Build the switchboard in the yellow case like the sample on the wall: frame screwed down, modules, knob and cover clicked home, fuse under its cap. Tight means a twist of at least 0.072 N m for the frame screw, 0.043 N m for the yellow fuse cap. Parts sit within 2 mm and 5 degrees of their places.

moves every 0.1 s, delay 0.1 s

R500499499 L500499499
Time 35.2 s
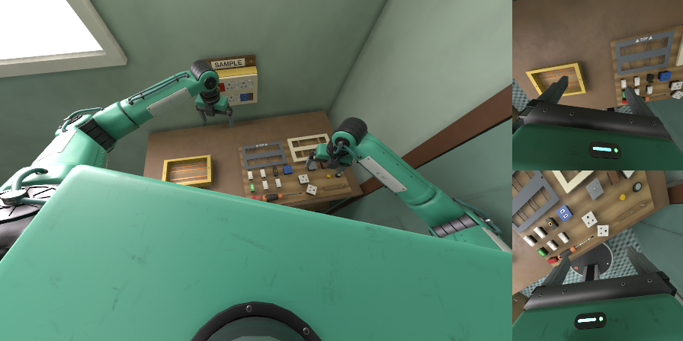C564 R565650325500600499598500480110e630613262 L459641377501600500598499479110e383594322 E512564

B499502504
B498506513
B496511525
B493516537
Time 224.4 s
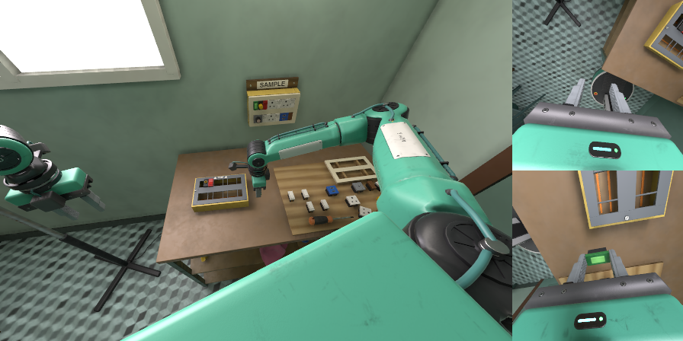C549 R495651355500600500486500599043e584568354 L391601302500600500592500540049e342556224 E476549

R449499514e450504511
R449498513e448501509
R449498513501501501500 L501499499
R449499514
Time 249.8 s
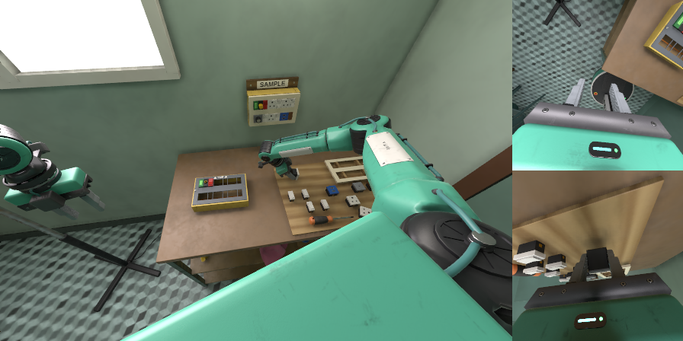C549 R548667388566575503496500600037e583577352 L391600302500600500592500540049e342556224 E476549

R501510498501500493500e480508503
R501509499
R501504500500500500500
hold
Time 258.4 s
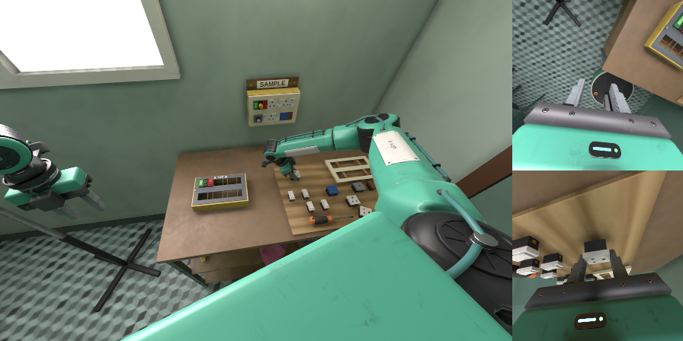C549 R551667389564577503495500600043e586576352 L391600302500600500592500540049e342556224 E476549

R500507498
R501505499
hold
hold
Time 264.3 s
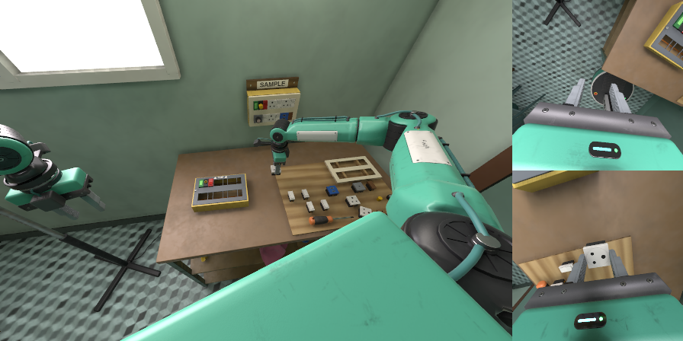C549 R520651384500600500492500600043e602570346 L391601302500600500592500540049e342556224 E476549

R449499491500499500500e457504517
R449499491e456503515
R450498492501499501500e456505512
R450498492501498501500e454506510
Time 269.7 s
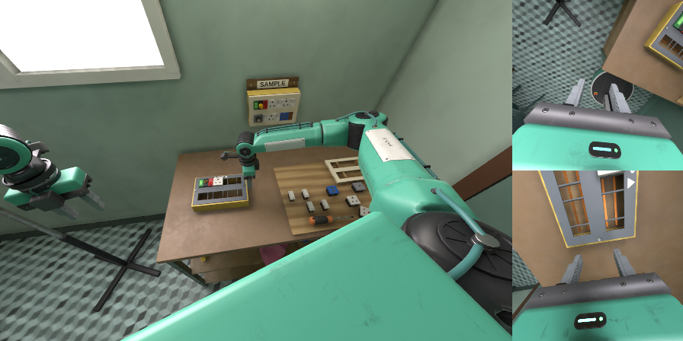C549 R497653367500600500486500599060e586574352 L391600302500600500592500540049e342556224 E476549

R553499490e546492483
R552499491500499500500e545493480
R553500490e544492477
R552500490
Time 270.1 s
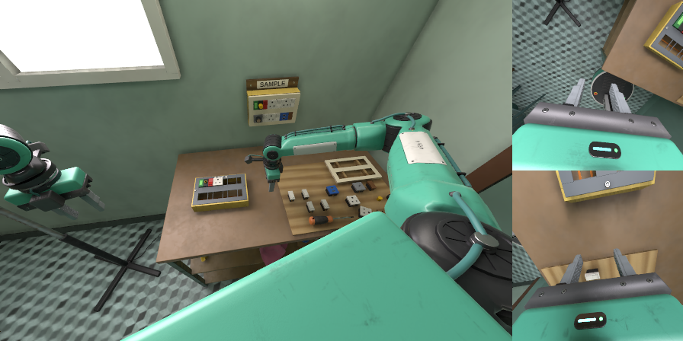C549 R520654363500600500485500599060e607570343 L391600302500600500592500540049e342556224 E476549

R551503490
R544514492
R534524494
R519525496
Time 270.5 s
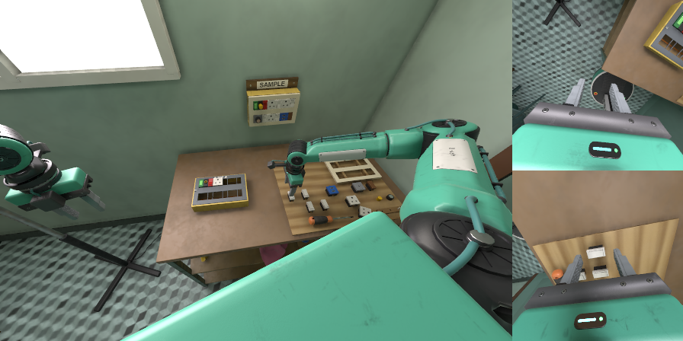C549 R539660360500600500485500599060e621569333 L391600303500600500592500540049e342556224 E476549

R507520498
R501510499
R500502499
hold
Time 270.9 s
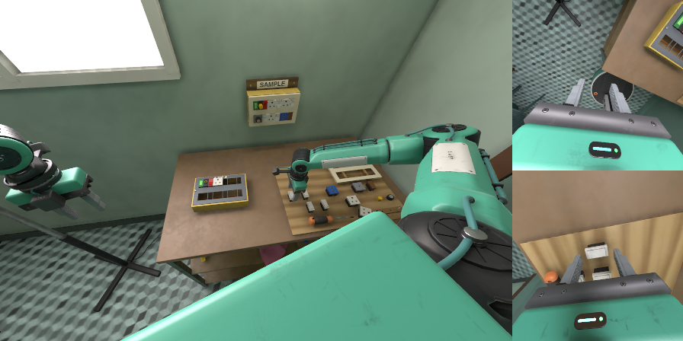C549 R542665359500600500485500599060e621571332 L391600303500600500592500540049e342556224 E476549

hold
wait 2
R499499499
hold
R499499499
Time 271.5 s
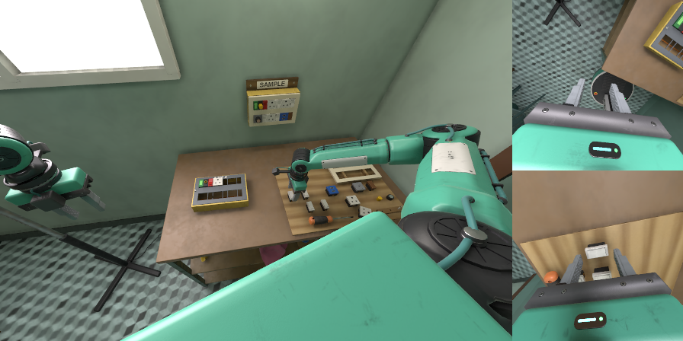C549 R541665359500600500485500599060e621571332 L391600303500600500592500540049e342556224 E476549

hold
hold
hold
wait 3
R500504499500499500500
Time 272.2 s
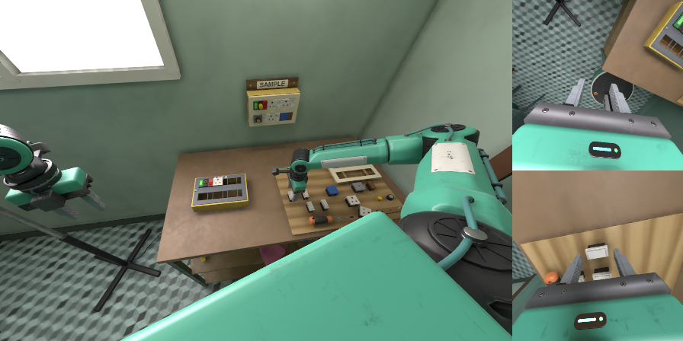C549 R541665359500600500485500599060e621571332 L391600303500600500592500540049e342556224 E476549

R500507498
R500508499
R500507500
hold
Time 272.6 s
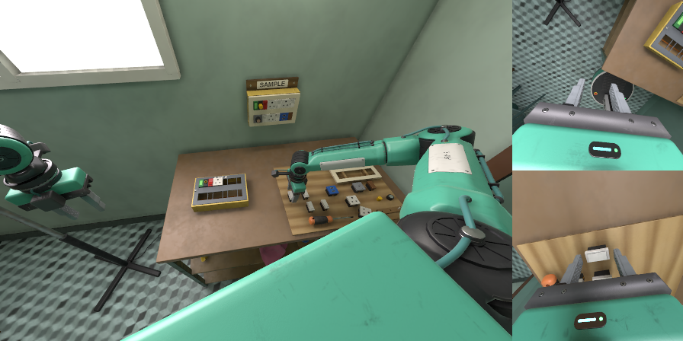C549 R541669359500600500484500599060e620572333 L391600303500600500592500540049e342556224 E476549

hold
R500499498500500500460
R500499499500500500460
R500499499500500500460
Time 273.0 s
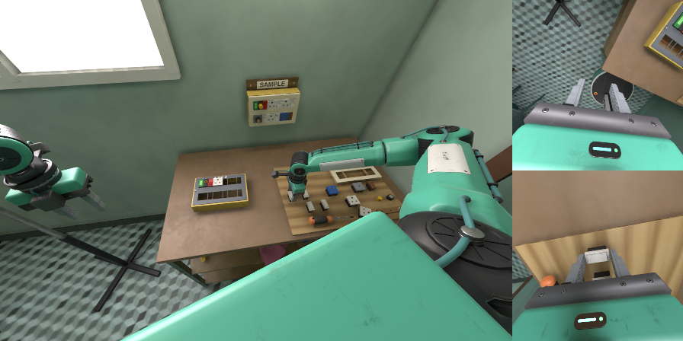C549 R541669359500600500484500599044e620572333 L391600303500600500592500540049e342556224 E476549

R500499499500500500490
R500499499500500500490
R500499499500500500490
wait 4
R501490499
R500480499
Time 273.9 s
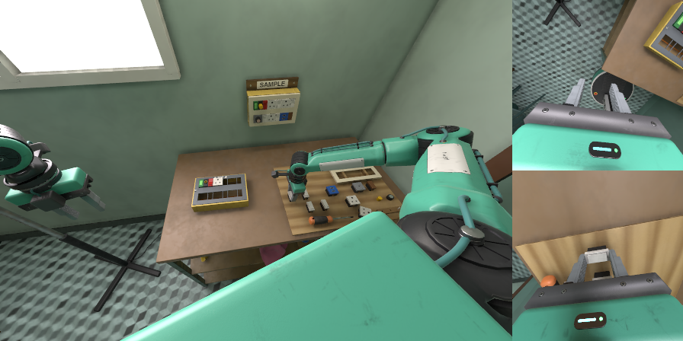C549 R541669359500600499484501599043e620572333 L391600303500600500592500540049e342556224 E476549

R496468500e502487501
R490462501
R476468505
R461480507500501500500
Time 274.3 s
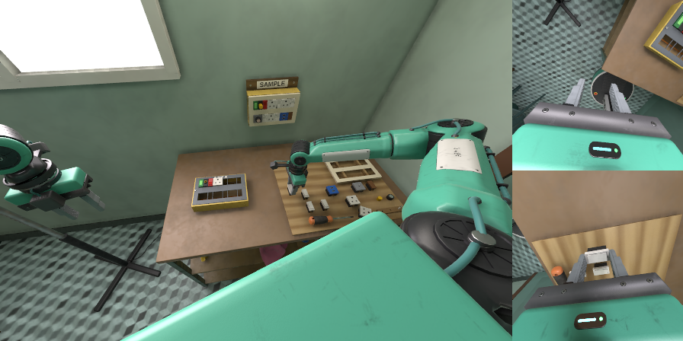C549 R535653360500600500484500599043e619567335 L391600303500600500592500540049e342556224 E476549

R454491509
R452497510
R451498509e455506526
R452498508e453503524
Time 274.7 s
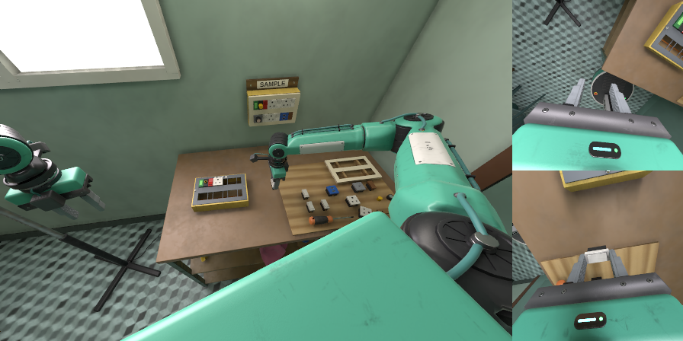C549 R514651364500600499485501599043e602570346 L391600303500600500592500540049e342556224 E476549

R452499509501501500500e454506520
R452499509e453508517
R452499509e454507514
R452499509e452506512
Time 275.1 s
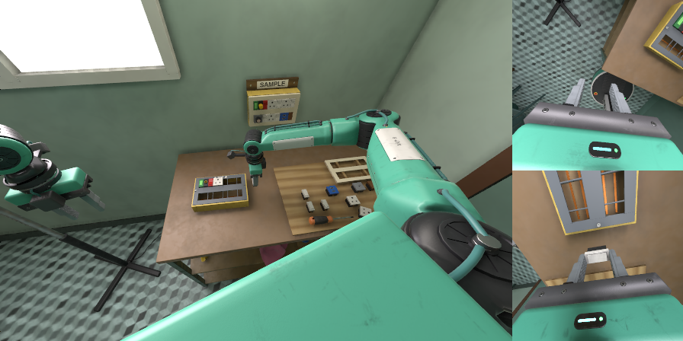C549 R495651368501600500486500599043e587572353 L391600302500600500592500540049e342556224 E476549

R452499509500501501500e453506509
R453499509e451504507
R455500509
R460501508
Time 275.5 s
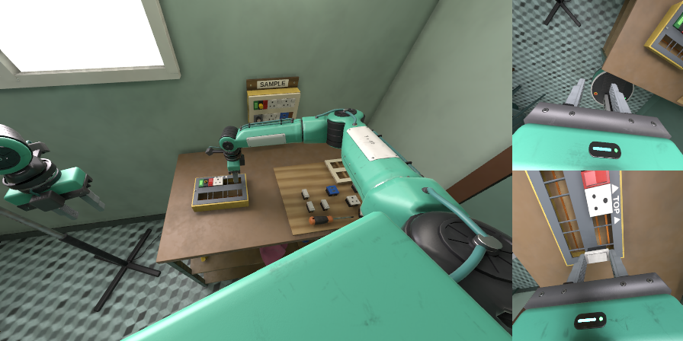C549 R474652373500600499487501599043e566574357 L391600302500600500592500540049e342556224 E476549

R472505505
R484507503
R494505501
hold
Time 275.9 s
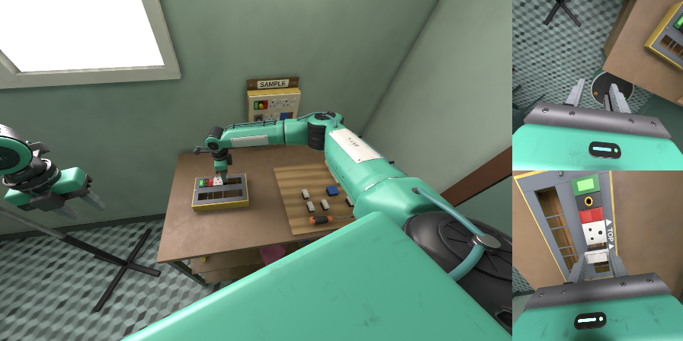C549 R463654375500600500487500599043e551577357 L392600302500600500592500540049e343556224 E476549

hold
R502499500
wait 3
R502499500
hold
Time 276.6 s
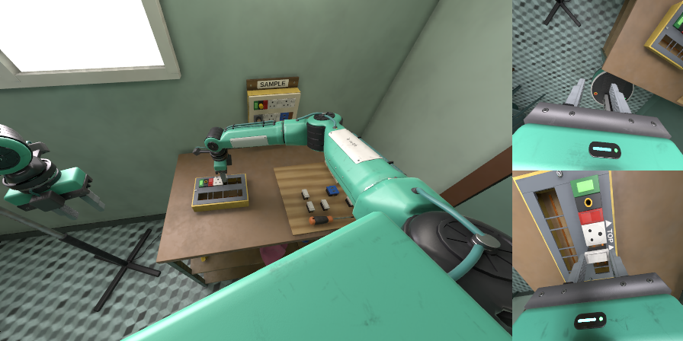C549 R463654375500600500487500599043e552577357 L392600302500600500592500540049e343556224 E476549

R502499499
hold
hold
hold
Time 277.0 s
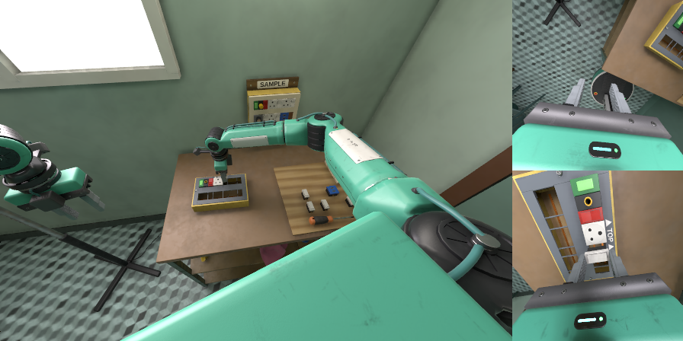C549 R463654375500600500487500599043e552577357 L392600302500600500592500540049e342556224 E476549

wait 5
R501505500
R500510500500501500500
R500513500
R501513500
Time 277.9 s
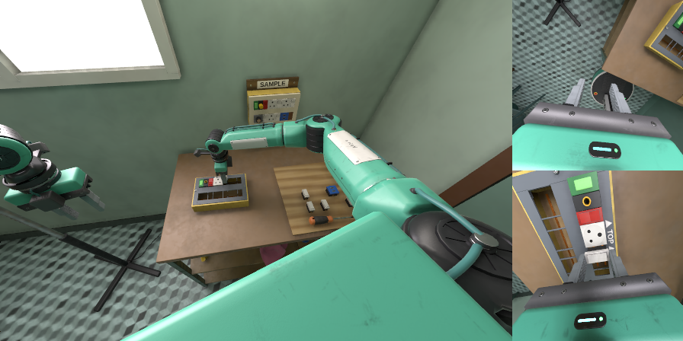C549 R463658375500600500488500599043e551578356 L392600302500600500592500540049e342556224 E476549

R501514499
R501516499
R501516499
R501518499
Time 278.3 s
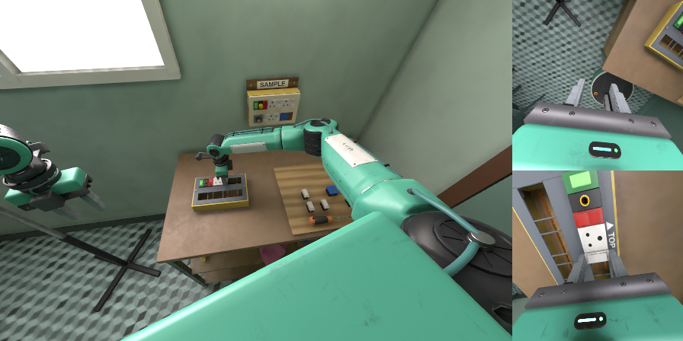C549 R463664376500600500488500599043e550582356 L391600303500600500592500540049e342556224 E476549

R501513499
hold
hold
hold
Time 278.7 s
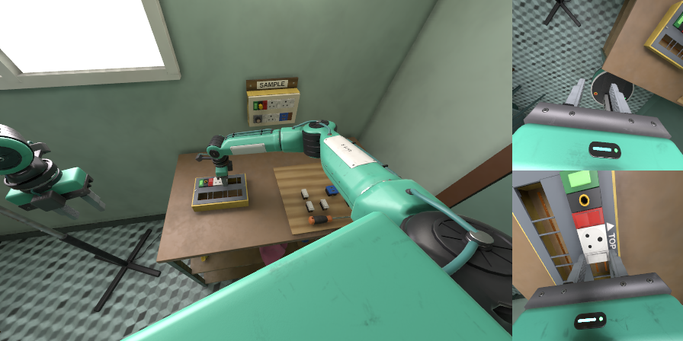C549 R462664377500600500488500599043e549582356 L391600303500600500592500540049e342556225 E476549

R501507499
R501502499500500500510e498497501
R501501499500500500508e498497501
hold
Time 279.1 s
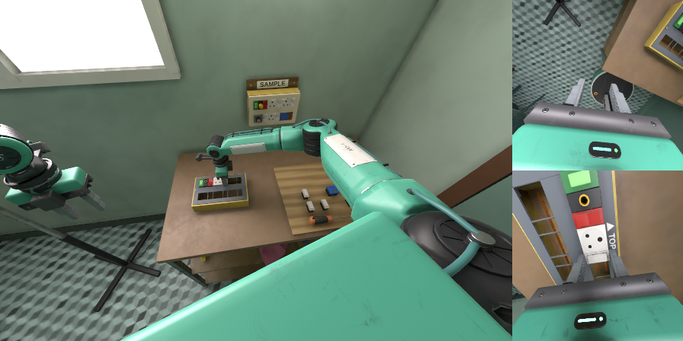C549 R463664376500600500488500599052e549581356 L391600303500600500592500540049e342556224 E476549

hold
R502498499
R503490499
R507480498
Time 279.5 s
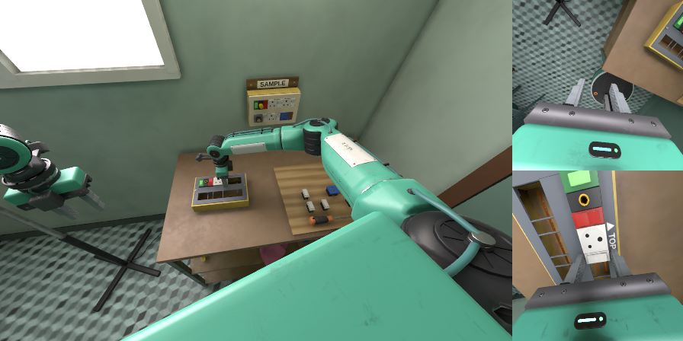C549 R463663375500600500488500599051e550581356 L392600302500600500592500540049e343556224 E476549

R521475496
R536477494
R547486492500499500500
R553495492e547493496
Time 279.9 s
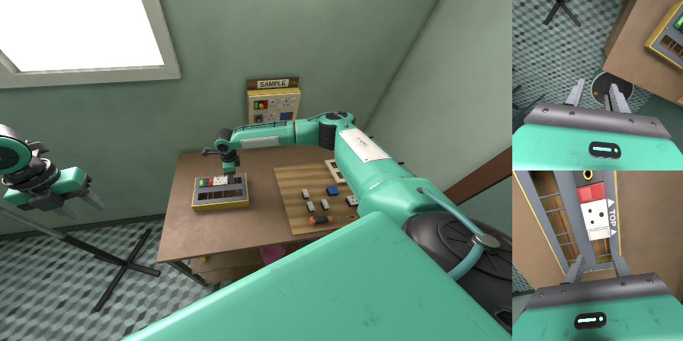C549 R474654374500600500488500599051e560576357 L392600302500600500592500540049e343556224 E476549

R554500491e548493493
R553500491
R554500491
R554499491
